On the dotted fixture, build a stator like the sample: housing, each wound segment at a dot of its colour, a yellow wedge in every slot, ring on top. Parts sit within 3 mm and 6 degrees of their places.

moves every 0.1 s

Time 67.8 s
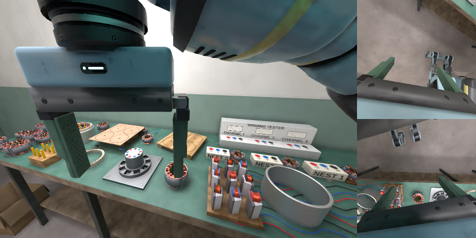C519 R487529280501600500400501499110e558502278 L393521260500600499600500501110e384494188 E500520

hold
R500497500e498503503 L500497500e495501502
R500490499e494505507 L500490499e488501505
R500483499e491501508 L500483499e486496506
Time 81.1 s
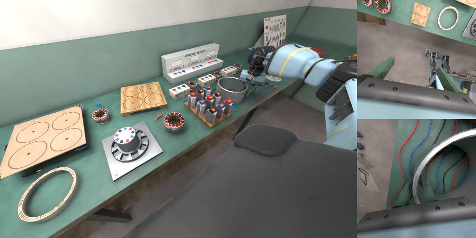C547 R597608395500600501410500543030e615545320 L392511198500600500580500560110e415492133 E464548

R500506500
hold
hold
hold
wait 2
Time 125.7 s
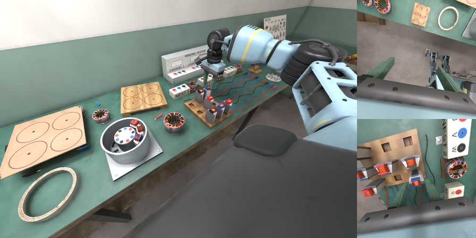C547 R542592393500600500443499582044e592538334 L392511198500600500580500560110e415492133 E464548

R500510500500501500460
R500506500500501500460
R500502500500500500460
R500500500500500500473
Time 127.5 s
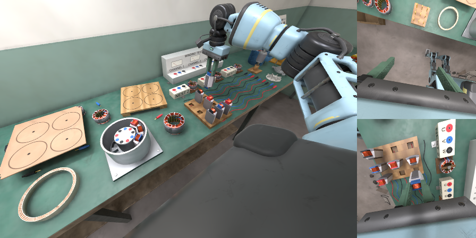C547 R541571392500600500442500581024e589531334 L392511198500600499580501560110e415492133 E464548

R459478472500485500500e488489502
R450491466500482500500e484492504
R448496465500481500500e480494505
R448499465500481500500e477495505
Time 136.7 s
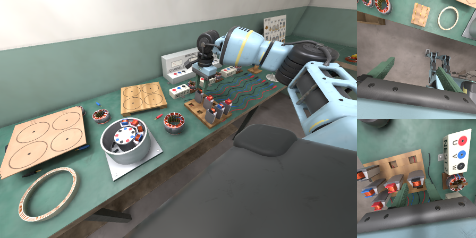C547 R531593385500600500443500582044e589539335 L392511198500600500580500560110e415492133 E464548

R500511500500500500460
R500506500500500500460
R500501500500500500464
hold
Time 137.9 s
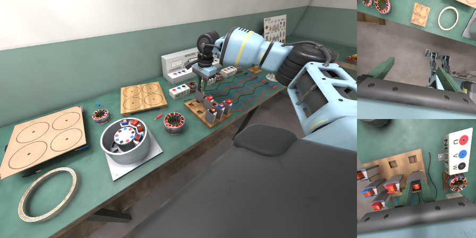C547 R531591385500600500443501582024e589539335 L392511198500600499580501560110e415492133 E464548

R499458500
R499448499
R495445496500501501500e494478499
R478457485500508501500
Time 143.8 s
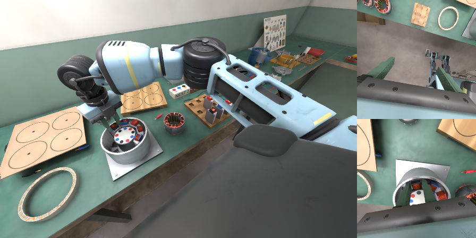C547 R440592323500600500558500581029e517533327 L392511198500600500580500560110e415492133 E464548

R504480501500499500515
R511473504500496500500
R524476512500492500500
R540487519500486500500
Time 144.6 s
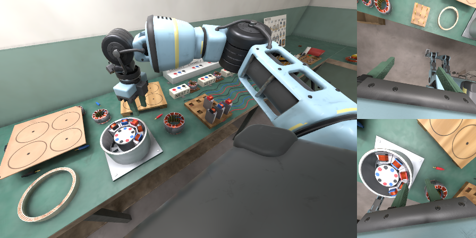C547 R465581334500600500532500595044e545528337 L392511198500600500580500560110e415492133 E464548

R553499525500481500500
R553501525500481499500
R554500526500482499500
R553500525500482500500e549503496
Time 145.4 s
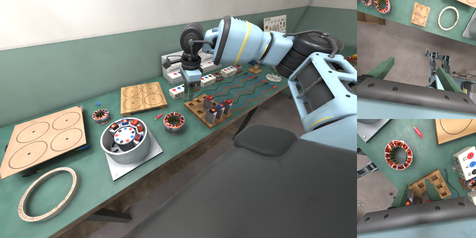C547 R515582358500600500471500596044e589533335 L392512198500600500580500560110e415492133 E464548

R551500524500482500500e535506486
R547501522500483499500
R539502518500486499500
R529504514500490500500
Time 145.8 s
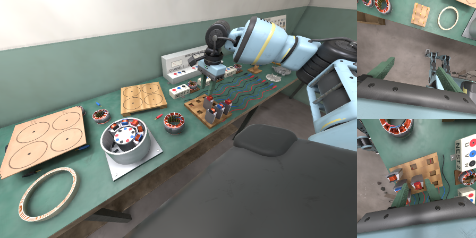C547 R536582368500600500449500586044e602536329 L392511198500600500580500560110e415492133 E464548

R519507509501493500500
R510511505
R503512502500499500500
R500508500
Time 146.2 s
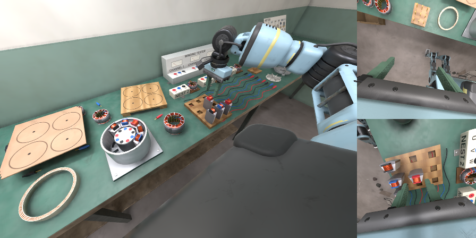C547 R541586370500600500443500582044e605538328 L392511198500600500580500560110e415492133 E464548

R500504500
hold
hold
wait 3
R500505499
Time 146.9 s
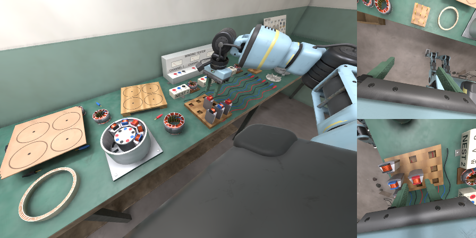C547 R541587370500600500443500582044e605538328 L392511198500600500580500560110e415492133 E464548

R500510499
R500513500
R500514500
R500513500
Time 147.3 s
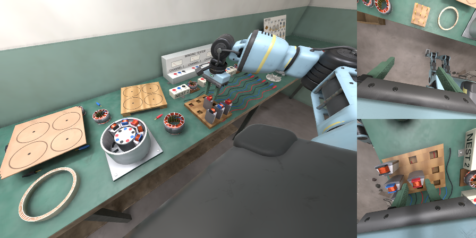C547 R541593370500600500443500582044e605539328 L392511198500600500580500560110e415492133 E464548

R500510500500500500460
R500505500500500499460
R499502500500500500460
hold
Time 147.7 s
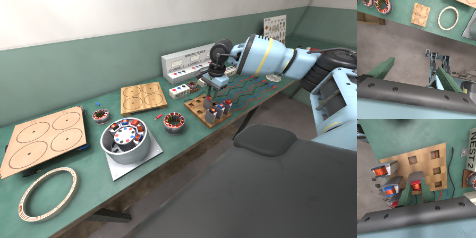C547 R541595370500600500443500582024e605540328 L392511198500600500580500560110e415492133 E464548

R500500500
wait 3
R500499500
R500492500
R499483500
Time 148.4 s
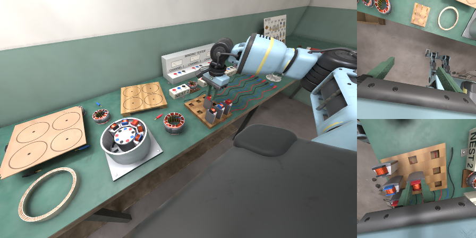C547 R541594370500600499443500582024e605540327 L392511198500600499580501560110e415492133 E464548

R499470500
R499460500e498487500 Le500500500
R499450500e496484501
R496446498e492484503
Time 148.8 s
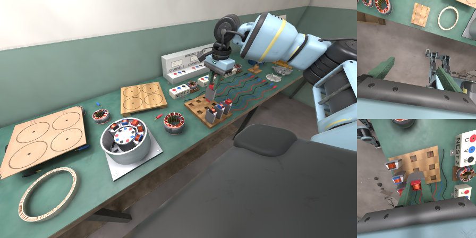C547 R541579370500600500443500582024e604535328 L392511198500600500580501560110e415492133 E464548

R480457489500502500500e486485506
R462472479500505500500e478487510
R451486473500507499500e470489513
R448495472500508500500e469490512
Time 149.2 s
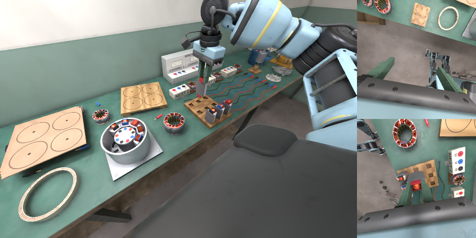C547 R524566361500600500450500587024e595530332 L392512198500600499580501560110e415492133 E464548

R448499472500508500500e466489511
R448499471500507500500
R447499471500507500500
R448498471500508500500
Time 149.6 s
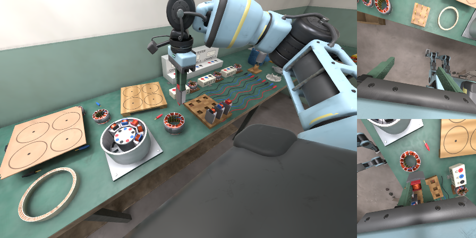C547 R501566348501600500460500592024e578525337 L392511198500600499580501560110e415492133 E464548

R448498471500508501500
R448498471500508501500e454489501
R449498471500508500500
R449498472500507500500
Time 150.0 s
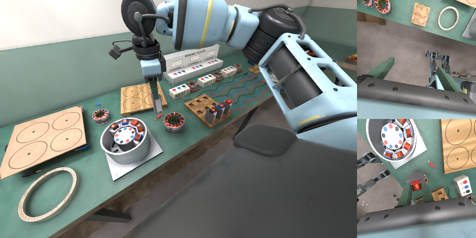C547 R479566336500600500472500596024e557522337 L392511198500600499580501560110e415492133 E464548

R448498472500507500500
R448498472500508500500
R448499471500508500500
R449499471501507501500e450494480
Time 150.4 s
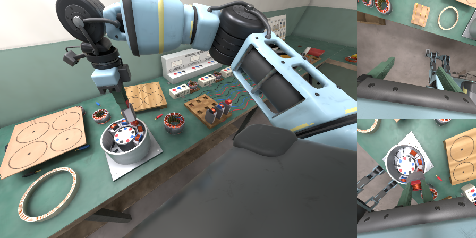C547 R455566323500600499483501599024e534520332 L392511198500600499580501560110e415492133 E464548

R454498474501506501500e455493478
R460498478500506500500
R470500484500505500500
R480503489500503500500
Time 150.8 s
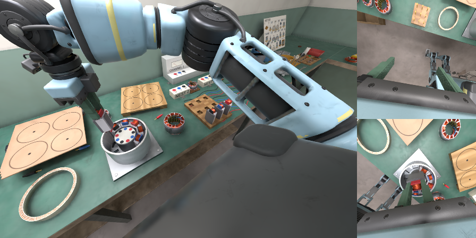C547 R440567314500600500491500600024e516519323 L392512198500600499580501560110e415492133 E464548

R489506494
R495508497
R499506499
R500503500
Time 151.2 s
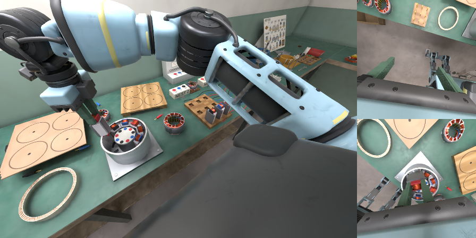C547 R437570313500600500492500600024e513521321 L392512198500600499580500560110e415492133 E464548

hold
hold
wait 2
R500498500500501500500
hold
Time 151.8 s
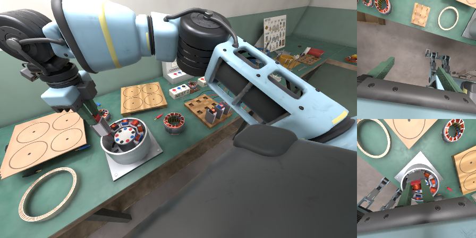C547 R437571313500600500493500600024e513521322 L392512198500600500580500560110e415492133 E464548

hold
R501504500
R501509500
R500511500
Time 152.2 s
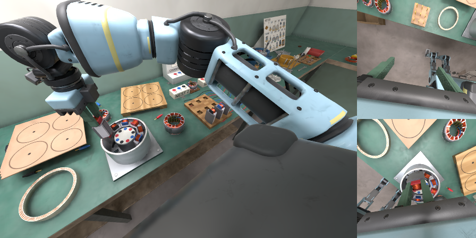C547 R437574313500600500493500600024e513523322 L392512198500600500580500560110e415492133 E464548

R500509500
R500508499500501500500
R500508499
R500510500
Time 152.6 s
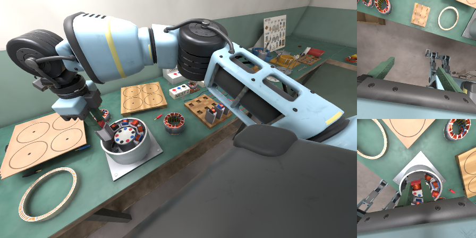C547 R437578313500600500494500600024e513525323 L392512198500600500580500560110e415492133 E464548

R500512500
R500516500
R500519500
R500519500
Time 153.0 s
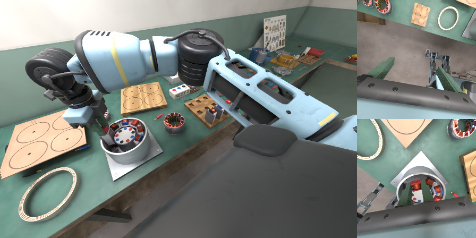C547 R437587313500600500494500600024e513529323 L392512198500600500580500560110e415492133 E464548

R500515500
R500512500
R500508500
R500505500
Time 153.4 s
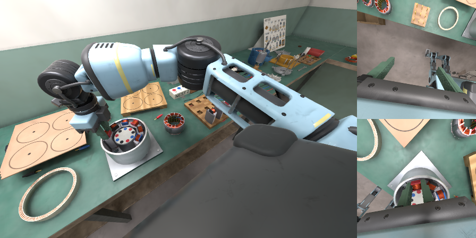C547 R437592313500600500494500600024e513532324 L392512198500600500580500560110e415492133 E464548

R500504500
hold
hold
R500501500500500501510
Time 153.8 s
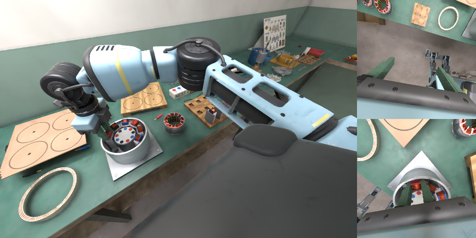C547 R437593313500600500493500600024e513533324 L392512198500600500580500560110e415492133 E464548

R500501500500500501505
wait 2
R501500500
hold
R500498500
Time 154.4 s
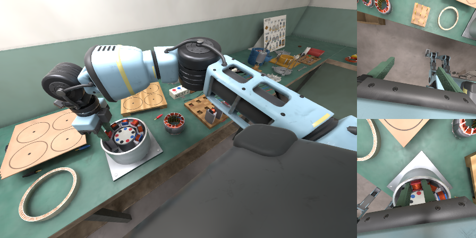C547 R437593313499600500493500600029e513533324 L392512198500600500580500560110e415492133 E464548

R500491500
R501483500500501500515
R509476503500505500500
R520473508500511499500
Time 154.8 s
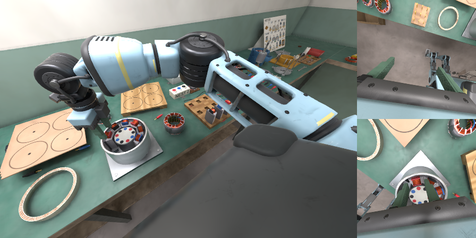C547 R439587314499600500497500600044e515530325 L392512198500600500580500560110e415492133 E464548

R536481515499521499500e536484517
R550493521499530500500e550489523
R558499523500534500500e557494523
R559500523500535499500e558495518
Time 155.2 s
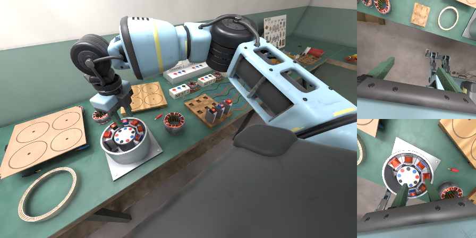C547 R458581322499600500536500593044e535524334 L392511198500600500580500559110e415492133 E464548

R559500523500535499500e559495513
R559501523499535499500e560499509
R559500524499535499500e559499504
R559501524500535499500
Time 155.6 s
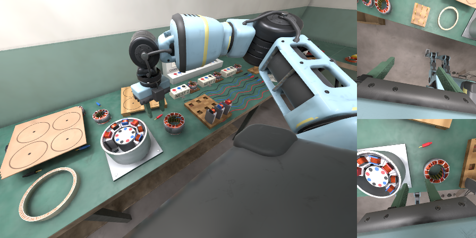C547 R484582332500600499579501561044e561523338 L392512198500600500580500560110e415492133 E464548

R558501523500535499500
R559500523500535499500
R559500524500535499500
R558500524500535500500
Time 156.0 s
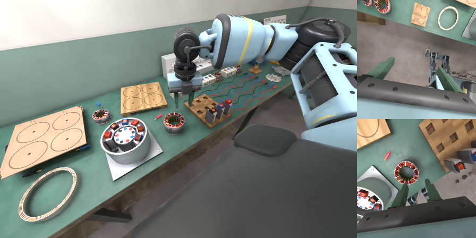C547 R510582342500600500599500512044e587527335 L392512198500600500580500560110e415492133 E464548

R558501523500535500500e549510481
R559500523500534499500e547510478
R558500523500534499500
R558500523500534499500
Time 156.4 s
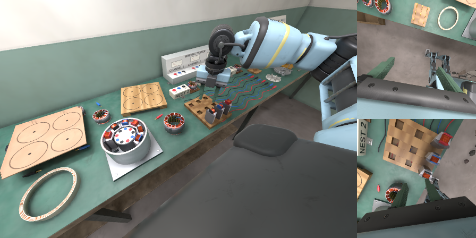C547 R536582353500600500592500460044e608533325 L392512198500600500580500560110e415493133 E464548

R555500522500532499500
R550501520500530500500
R540503515500524500500
R529505512500517499500
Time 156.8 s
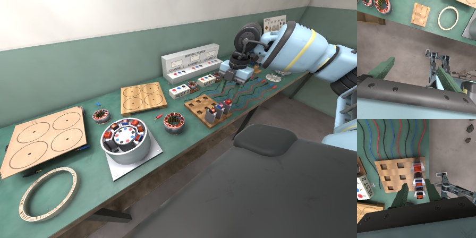C547 R557583361499600500565500424044e619539316 L392512198500600500580500560110e415493133 E464548

R517509507500510499500
R509513504500505499500
R503511502
R500506500
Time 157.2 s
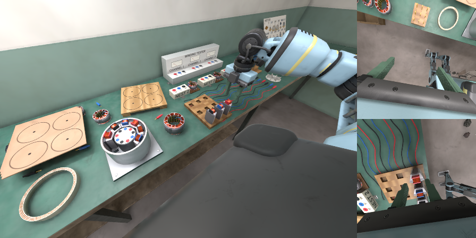C547 R562587363500600500557499418044e621541315 L392512198500600500580500560110e415492133 E464548

R499502500
hold
R500500500
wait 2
R500505500
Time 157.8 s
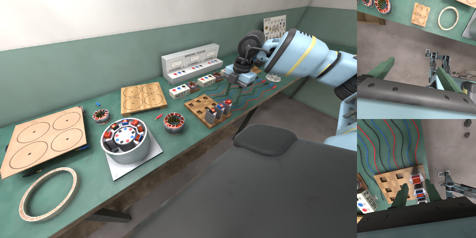C547 R562588363500600500557500418044e621541315 L392512198500600500580500560110e415492133 E464548

R500510500
R500513500
R500514500
R500513499
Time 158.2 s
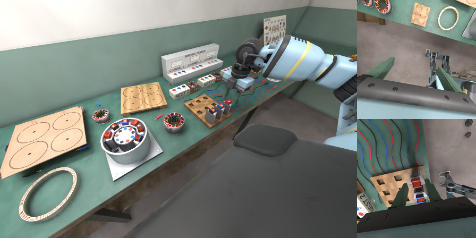C547 R562594363500600500557499418044e621541315 L392512198500600500580500560110e415492133 E464548

R500510499500501500460
R500506500500501500460
R500502500501500500460
R500500500501499500471
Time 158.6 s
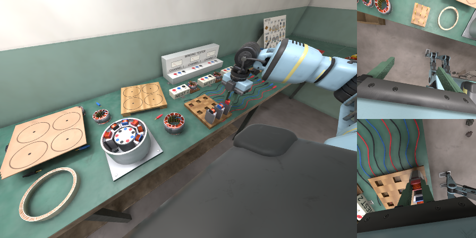C547 R562596363500600500557500418024e622542314 L392512198500600500580500560110e415492133 E464548

hold
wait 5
R500498500
R500492500
R500482500
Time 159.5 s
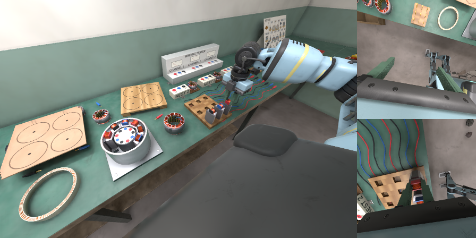C547 R562595363501600500557500418024e622542314 L392512198500600499580501560110e415492133 E464548

R499470500
R499460500500500501500
R499450500
R496446498500499500500
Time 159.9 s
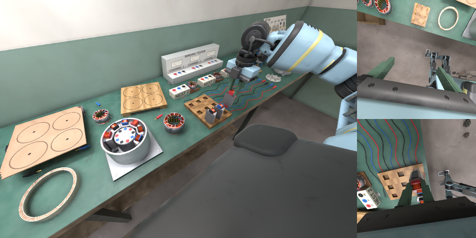C547 R562579363500600500557500418024e621539315 L392512198500600500580501560110e415492133 E464548

R480457489500492500500e487484510
R463472478500484500500e484482512
R453486472500480500500e481482514
R450495470500478500500
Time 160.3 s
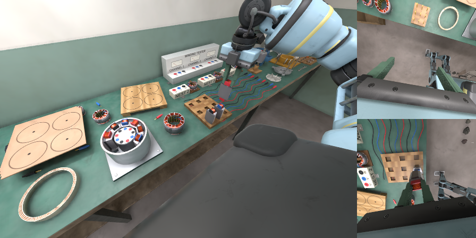C547 R549566355500600500573500431024e614532320 L392512198500600499580500560110e415492133 E464548

R448498470500478500500
R448499469500478500500
R448499469500477500500
R448499469500477501500e461481516
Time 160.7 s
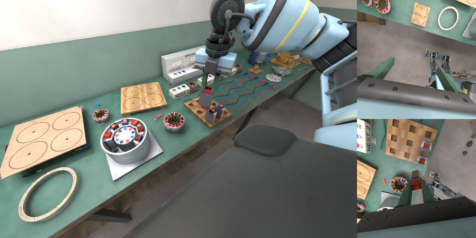C547 R526566341501600500592500460024e600525328 L392512198500600499580501560110e415492133 E464548

R448499469500478501500
R448498469500478500500
R448499469500477500500
R447499469500477501500e447487508
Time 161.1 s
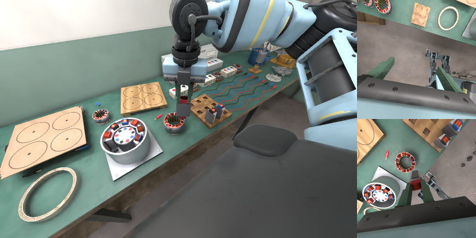C547 R504566328501600500600499493024e580518334 L392511198500600499580501560110e415492133 E464548

R448498469500478501500e446487504
R449498469500478500500e444490501
R448498470500478500500e443494498
R449499470500478501500e445496494
